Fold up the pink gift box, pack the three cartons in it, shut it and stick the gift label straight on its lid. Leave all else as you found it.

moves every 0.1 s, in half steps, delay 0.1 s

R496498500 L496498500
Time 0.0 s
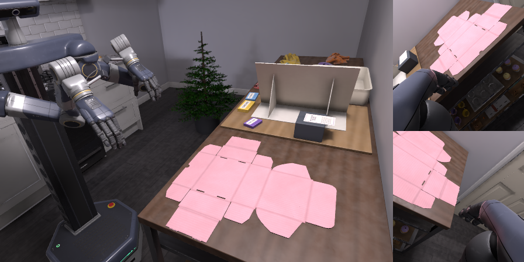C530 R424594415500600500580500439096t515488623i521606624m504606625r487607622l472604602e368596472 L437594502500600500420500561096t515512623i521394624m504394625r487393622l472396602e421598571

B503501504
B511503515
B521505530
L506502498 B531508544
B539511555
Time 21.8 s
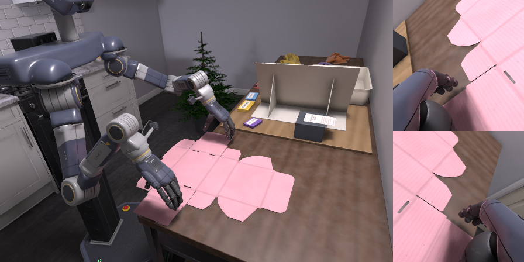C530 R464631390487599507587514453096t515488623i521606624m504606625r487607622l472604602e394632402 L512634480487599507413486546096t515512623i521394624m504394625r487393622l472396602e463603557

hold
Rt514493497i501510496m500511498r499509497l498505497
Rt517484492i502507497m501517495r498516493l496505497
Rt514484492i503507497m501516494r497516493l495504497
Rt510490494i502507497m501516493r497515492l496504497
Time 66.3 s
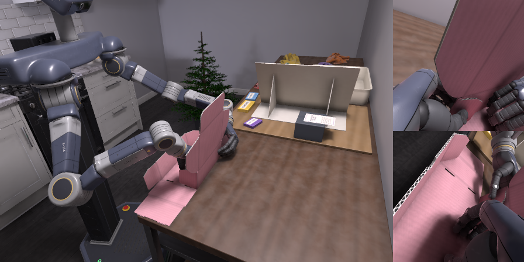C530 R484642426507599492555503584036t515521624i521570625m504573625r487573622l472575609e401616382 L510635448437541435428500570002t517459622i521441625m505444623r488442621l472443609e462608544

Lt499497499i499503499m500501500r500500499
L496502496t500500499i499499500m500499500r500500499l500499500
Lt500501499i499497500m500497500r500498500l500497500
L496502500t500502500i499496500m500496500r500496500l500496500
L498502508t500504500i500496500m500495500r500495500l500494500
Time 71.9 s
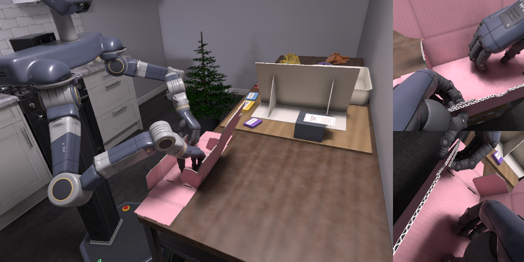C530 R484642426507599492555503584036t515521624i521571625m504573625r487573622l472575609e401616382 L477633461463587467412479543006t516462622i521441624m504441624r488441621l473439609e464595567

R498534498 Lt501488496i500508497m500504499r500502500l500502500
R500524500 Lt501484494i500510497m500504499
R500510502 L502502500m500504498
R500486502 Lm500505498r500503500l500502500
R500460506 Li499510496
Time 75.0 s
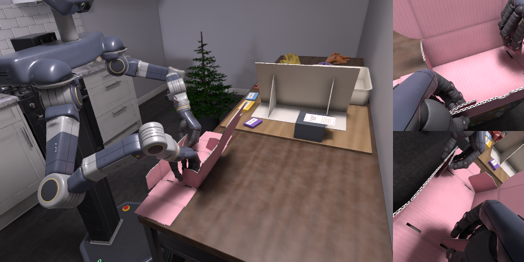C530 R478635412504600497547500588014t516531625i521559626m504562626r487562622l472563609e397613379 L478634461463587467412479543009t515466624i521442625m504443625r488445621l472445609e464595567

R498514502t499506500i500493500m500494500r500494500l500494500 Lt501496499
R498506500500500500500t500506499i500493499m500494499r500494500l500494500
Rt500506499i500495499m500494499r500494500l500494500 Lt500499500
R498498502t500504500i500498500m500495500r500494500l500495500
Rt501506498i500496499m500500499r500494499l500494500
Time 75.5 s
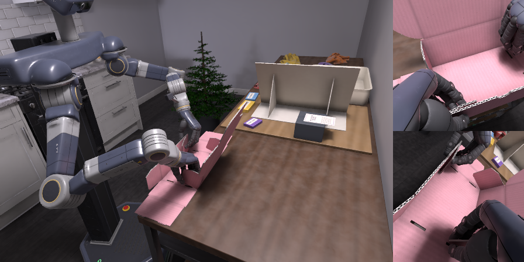C530 R478637412504600498547500588001t515537625i521552626m504553626r487554622l472555610e397614380 L478634461463587467412479543008t515466625i521442625m505443625r488445622l472445609e464595567

Rt502514494i499492496m500499498r501497499 Li500499500
Rt502521491i499489495m500497497r501496498l501498499
Rl501498499 Lt500499499
Ri499488495
Ri498488495l501499500
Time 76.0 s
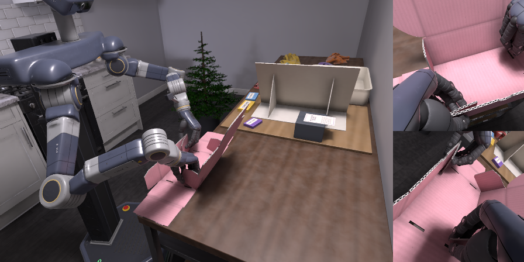C530 R478637412504600498547500588000t515539624i522552626m504553624r487552622l472551610e397614380 L478634461463587467412479543009t515467624i521442625m505443625r488444622l472445609e464595567

Lt500498500
R498500502l501498499 Lt501494499i500502499
R494504506496504496500 L498498502500502500500
R492508508494506490500 L500498502t501496499i500501500
R490510508494508488500 L502500502500502500500t500498499
R492512508494508490500
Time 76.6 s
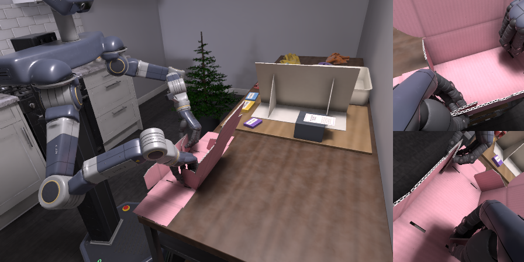C530 R478638413508600495550500587000t515539624i521552626m504552624r487551622l472550609e393617382 L478634461463587468413479544007t515465624i521443625m505443625r488444622l472445609e464595567

R494512508496506492500e478514511 L500498502500502500500i500499500r500501500
R494510508496506492500e480512511 Lt500498500
R494508506496506492500 L500500502
R496506506t501518493r500498499l500501500 Lt501497499
R498504504500502498500 Lt501497499
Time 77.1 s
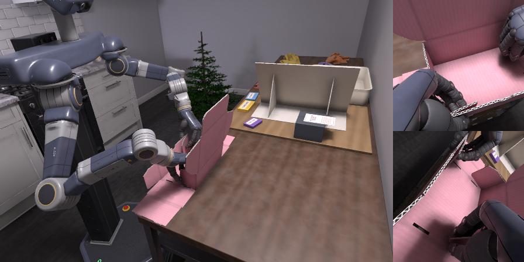C530 R477641414516598490555500584000t515539624i521552626m504552624r487551621l473550609e388620385 L478634461462587468413479545009t515466625i521442625m505443625r488444622l472445609e464594567

R498502502 Lt500498499
Lt500497499
Lt500496499i500501500r500502499
Lt501495499
hold
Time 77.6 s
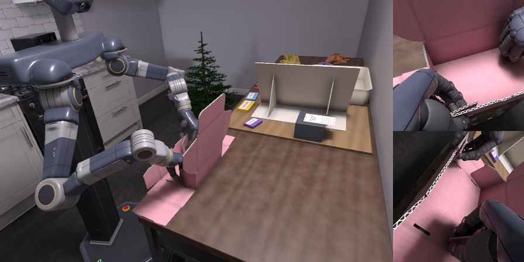C530 R477641414516598490555500583000t515539624i521552626m504552624r487551621l473551609e388621385 L478634461462587468413479545008t515466624i521443625m505443625r488444622l472445609e464594567

L496498502r500501500
L496496502t500497499
Lt500498500
hold
L498498502t500499500i500499500
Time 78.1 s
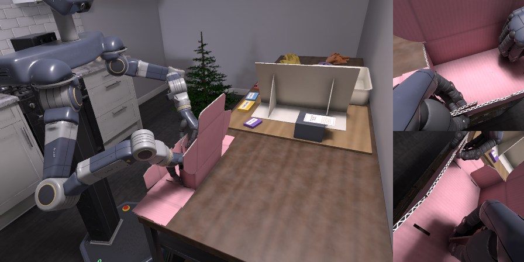C530 R477641414516598490555500583000t515539624i521552626m504552624r487551621l473551609e388621385 L478633461462587468413479545008t515466625i521443625m505443625r487444622l472445609e464594568

hold
R498504502
R498508502 L498498502500502500500
R498512500
R498516500
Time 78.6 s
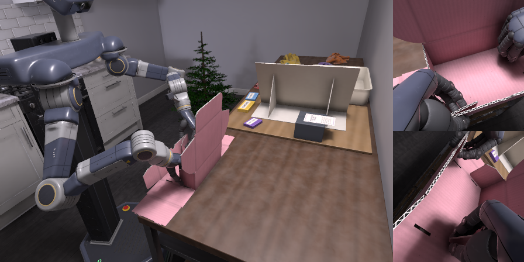C530 R477641415517598490555499583000t515539624i521552626m504552624r487551621l473551609e387621386 L478633461462587469414479546009t515466625i521442625m504443625r487444622l472445609e464594568

R498522500
R498526500
R498528498
R498530498
hold
hold
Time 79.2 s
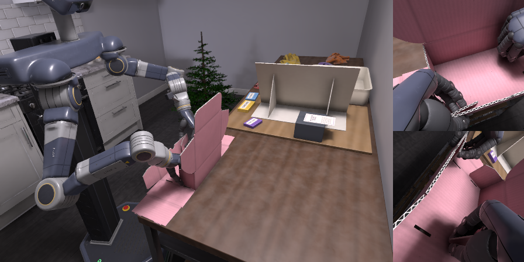C530 R477642415518598490556498583000t515538624i520551625m504551623r487550621l473551609e387622386 L478633462462587469414479546009t515466625i521442625m505443625r487444622l472445609e464594568

L504500498t500499500r500501500
L506500498500502500500t500499500m500499500r500499500
L506500498500504500500t500501500i500498500m500498500r500498500l500498500
L506500498t500502500i500497500m500497500r500497500l500497500
R498530498 L510502502t500504500i500496500m500496500r500496500l500495500
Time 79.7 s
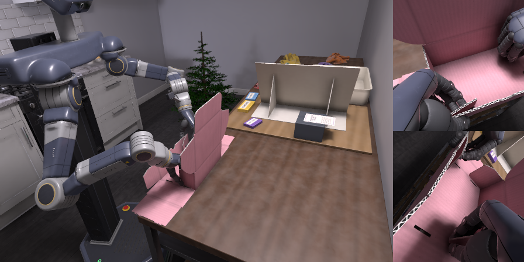C530 R477642415518598491556498583000t515538624i520551625m504551623r487550621l473551609e387622386 L479633461462587469415479548013t515469625i521440625m504441625r487442622l472444609e464594567

L516502507t500507499i500492500m500492500r500489500l500490500
L520502515t500516498i500482500m500485500r500483499l500484501
L523500521t500525497i499474499m500478500r500479499l499478501
L525500527t500522499i500477500m500482501r500479499l500476499
L529502533t500511500i500489500m500486500r500486500l501486499
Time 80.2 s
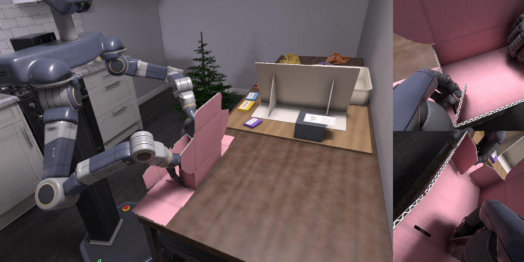C530 R477642415518598491556498583000t515538624i520550625m504551623r487550621l473551609e387622386 L484634467462587469415479548064t515494623i521412625m504418625r487417622l472417610e462594571

L531502541i500499500
L534500547500502500500t500499501i500502500l500497499e487490530
L534500549
L529498545498504496500
L519496531491508484500
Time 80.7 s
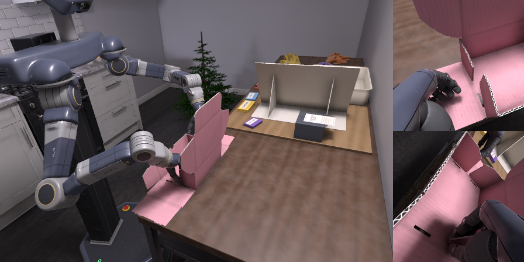C530 R477642415518598491556498583000t515538624i520550625m504551623r487550621l473551609e387622386 L493634479462587469415481550070t515496624i521411625m504410625r487410622l472410609e457594579

L511494518487514474500
L502492512483518473500
L502492510483518473500
L502494512483516473500
L500494512483516473500e455526523
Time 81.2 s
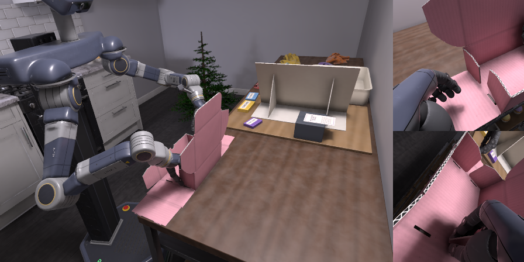C530 R477642415518598490556498583000t515538624i520550625m504551623r487550621l473551609e387622386 L495632484480589460423511563070t515496625i521411625m504410625r487410622l472410609e446602587

L500494512483518473500
L500496514483518471500
L498496514483516471500
L498496514483516473500
L499498516483518473500
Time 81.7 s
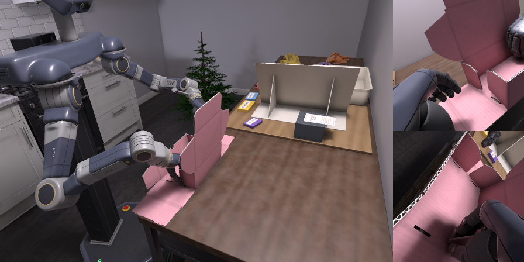C530 R477642415518598490556498583000t515538624i520550625m504551623r487550621l473551609e387622386 L495630488497585447440541569070t515496625i521411625m504410625r487410622l472410609e432611589

L499498516483518473500
L499498516483518471500
L499500518485518470500
L499500518485518472500
L499502518483518473500
